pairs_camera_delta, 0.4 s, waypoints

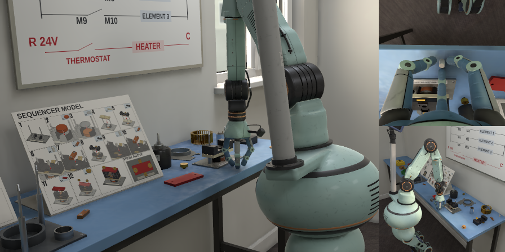R 165 126 1548, 4 98 19, -92 11 -38, 24, tips 0 -21 146, 17 10 147, -17 10 146. Base. Camera 445, -4 -98 -19

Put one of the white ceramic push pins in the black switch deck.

position x=+0 y=+0 z=+0 rotation rx=+0.1 ry=+0.0 rz=+0.1 grip=-9 thumb thumb_x=+0 thumb_y=+4 thumb_z=+0 index index_x=-5 index_y=-3 index_z=+0 middle middle_x=+4 middle_y=-2 middle_z=+0 | base forward=+0 left=+0 turn_left=+0.0
